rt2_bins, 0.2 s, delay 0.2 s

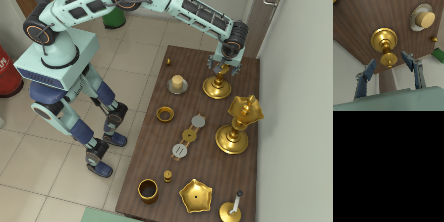R 650 226 154, -7 37 -93, -100 -1 7, 88. Base. Camera 676 -526 932, -19 51 -84, 94 34 -1

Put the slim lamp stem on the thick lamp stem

0 127 112 138 123 122 133 149 128 128 128
